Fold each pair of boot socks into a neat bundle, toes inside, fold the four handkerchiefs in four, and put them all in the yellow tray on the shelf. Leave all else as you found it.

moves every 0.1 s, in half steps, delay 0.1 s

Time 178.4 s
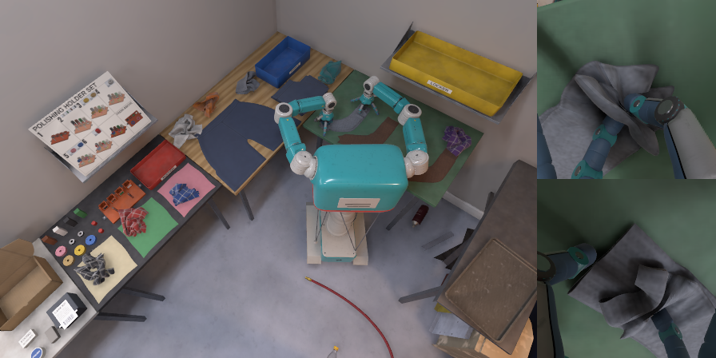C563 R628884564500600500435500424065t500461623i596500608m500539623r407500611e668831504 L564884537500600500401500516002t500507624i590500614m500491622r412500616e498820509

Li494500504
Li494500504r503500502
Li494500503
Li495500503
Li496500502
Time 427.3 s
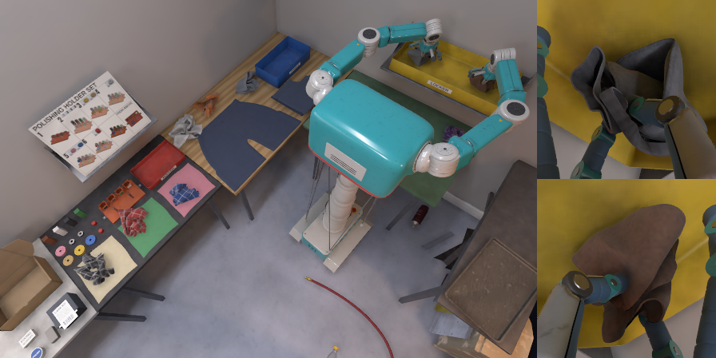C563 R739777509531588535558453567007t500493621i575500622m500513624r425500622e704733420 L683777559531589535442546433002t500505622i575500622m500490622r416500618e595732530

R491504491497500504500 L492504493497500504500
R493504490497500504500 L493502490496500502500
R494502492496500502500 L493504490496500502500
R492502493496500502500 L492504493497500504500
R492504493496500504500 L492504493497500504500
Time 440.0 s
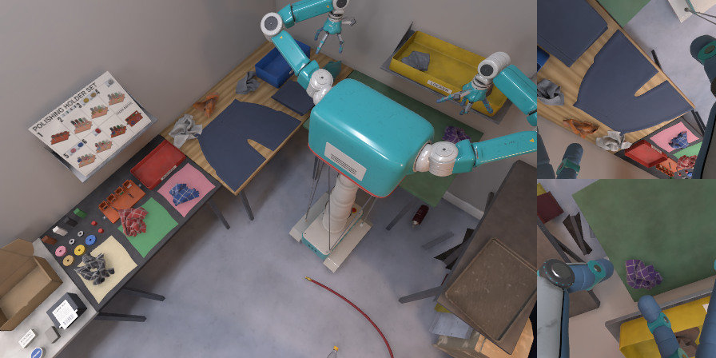C563 R678746445501600500536500593032t500477623i594500610m500523623r404500609e711710383 L555742543488599496577507436120t500567623i596500608m500433623r404500608e492709535

L451494518500466509500
L454496516502470508500
L468496512500478504500
L481498507499486503500
L487498505499490503500
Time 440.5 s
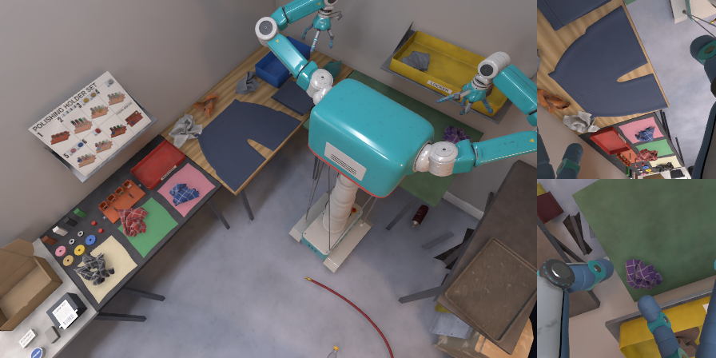C563 R678746445501600500536500593032t500477623i594500610m500523623r404500609e711710383 L542741549483598491592512463120t500567623i596500608m500433623r404500608e486710530

L487498505501490502500
L487496505501492502500
L488496504501494502500e498496492
L492496502501496502500e498494492
hold
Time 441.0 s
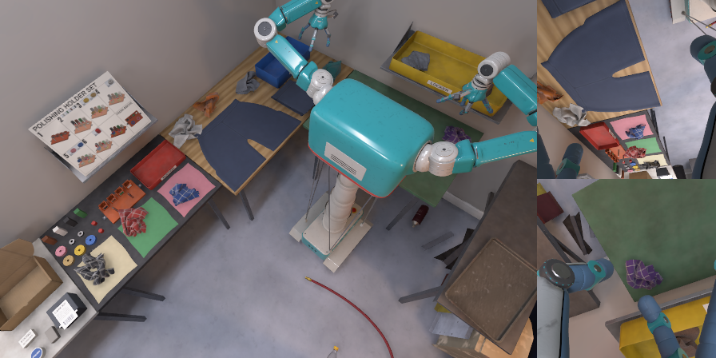C563 R678746445501600500536500593032t500477623i594500610m500523623r404500609e711710383 L539741550482598490595514471120t500567623i596500608m500433623r404500608e485710529

hold
hold
hold
L501500497499502498500
L504500496499506498500
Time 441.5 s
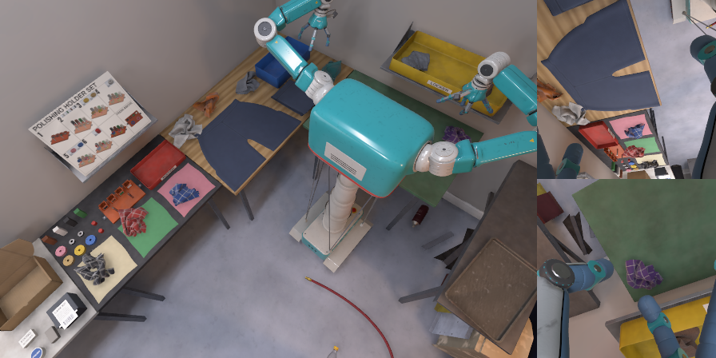C563 R678746445501600500536500593032t500477623i594500610m500523623r404500609e711710383 L538741550482598490595515472120t500567623i596500608m500433623r404500608e485709528

L510498493499512498500
L516498492499518498500
L516500492499518498500
L514500493499518498500
L514498493499516498500
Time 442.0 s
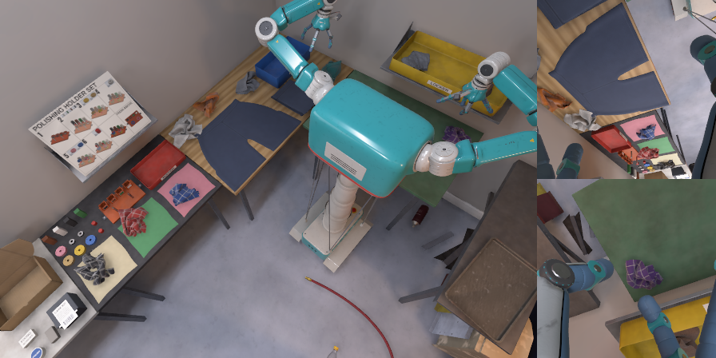C563 R678746445501600500536500593032t500477623i594500610m500523623r404500609e711710383 L542741549482598492591513460120t500567623i596500608m500433623r404500608e486710530

L514496493499516498500
L520498490499522498500
L527500487498530496500e516500514
L530500485496534497500e517500516
L530498485498534496500
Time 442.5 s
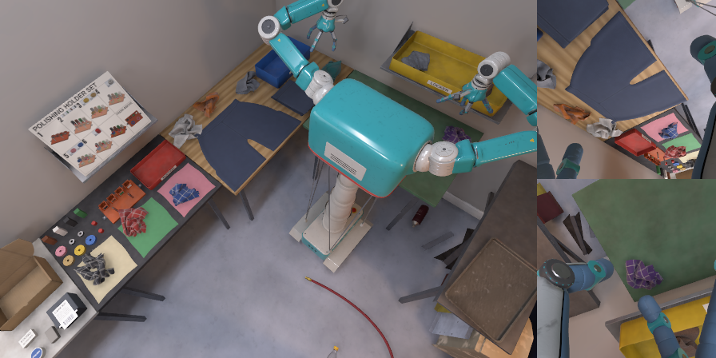C563 R678746445501600500536500593032t500477623i594500610m500523623r404500609e711710383 L547742547483598494582511443120t500567623i596500608m500433623r404500608e489711533

L530500485498534496500
L531500486497536495500
L531500486497536495500
L530500485497534495500
L530500485498534496500
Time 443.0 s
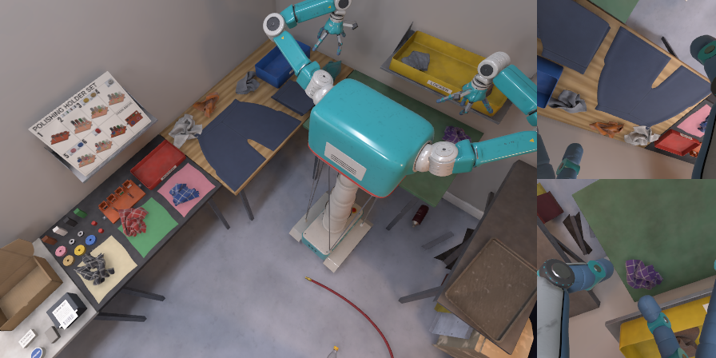C563 R678746445501600500536500593032t500477623i594500610m500523623r404500609e711710383 L556742543485599498556507418120t500567623i596500608m500433623r404500608e495711538

L530500485498536496500
L530500485498536496500
L530500485496534496500
L530500485496534496500
L530500485498536496500
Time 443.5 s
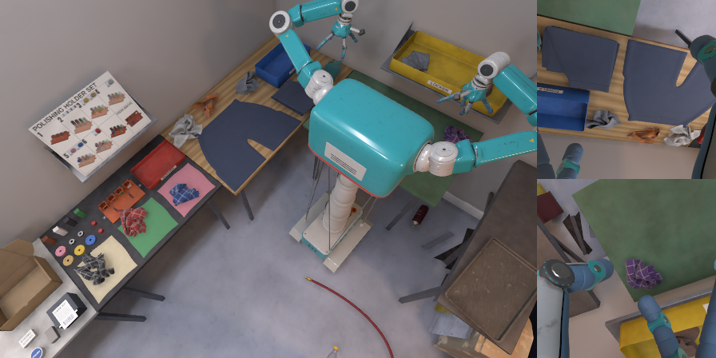C563 R678746445501600500536500593032t500477623i594500610m500523623r404500609e711710383 L564743539487599500530503405120t500567623i596500608m500433623r404500608e502713543

L532500484498536496500
L532500484497534495500e525496510
L531500486497534495500e524494508
L529498486498534496500e524494508
L529500486498534496500e523492506
